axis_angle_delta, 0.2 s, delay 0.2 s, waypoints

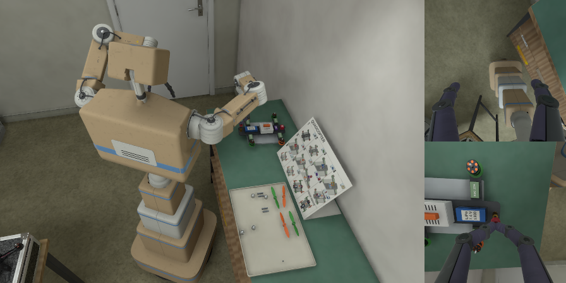R 468 -302 110, 1 0 -100, -40 92 0, 0, tips 0 -6 146, 0 6 146. L 382 145 280, 0 0 -100, 0 -100 0, 126, tips 0 75 146, 0 -74 147. Base. Camera -699 -550 1293, 62 23 -75, 33 -94 -1

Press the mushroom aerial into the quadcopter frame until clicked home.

right position: -0.2 0.0 -1.6; rotation: -0.10 0.97 0.22 0.2; thumb: 0.0 0.6 -0.2; index: 0.0 -0.8 -0.3
left position: 0.0 0.0 0.0
base: 0.0 0.0 0.0
